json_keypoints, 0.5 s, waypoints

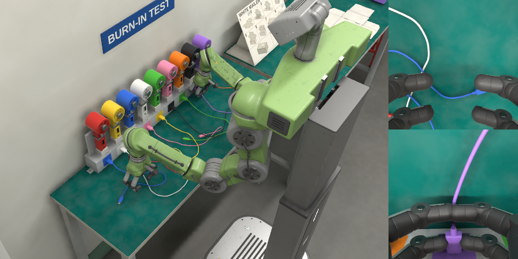R 617 -292 26, 20 -1 -98, 1 100 -1, 0, tips 20 -5 127, 18 4 127, -18 14 132, -18 -13 132. L 426 338 110, 1 0 -100, 0 100 0, 38, tips 18 27 131, 18 -27 131, -18 -27 130, -18 27 130. Base. Camera -345 1065 1531, 40 -55 -73, -79 -61 3
{"right": {"points": [593.3, -290.8, 143.5, 617.4, -301.9, 26.1, 617.5, -281.9, 25.9], "thumb": [19.7, -5.5, 126.6], "index": [18.4, 3.8, 126.8], "middle": [-18.4, 13.9, 132.0], "ring": [-18.4, -13.4, 132.1]}, "left": {"points": [425.2, 338.4, 230.4, 425.8, 367.2, 110.4, 425.7, 309.0, 110.5], "thumb": [18.1, 27.0, 131.1], "index": [18.4, -27.1, 130.7], "middle": [-18.4, -27.4, 130.3], "ring": [-18.4, 27.3, 130.3]}, "base": [0.0, 0.0, 0.000]}

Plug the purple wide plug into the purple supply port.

{"right": {"points": [605.8, -291.4, 145.2, 632.5, -302.5, 28.4, 632.6, -282.5, 28.2], "thumb": [18.2, 13.2, 112.7], "index": [18.4, -25.4, 102.4], "middle": [-18.4, -25.1, 99.0], "ring": [-18.4, 24.7, 98.1]}, "left": {"points": [425.0, 338.5, 230.4, 425.4, 367.3, 110.3, 425.4, 309.0, 110.5], "thumb": [18.7, 27.8, 131.0], "index": [18.4, -26.7, 130.5], "middle": [-18.4, -27.9, 130.2], "ring": [-18.4, 27.6, 130.2]}, "base": [-0.1, 0.0, 0.000]}
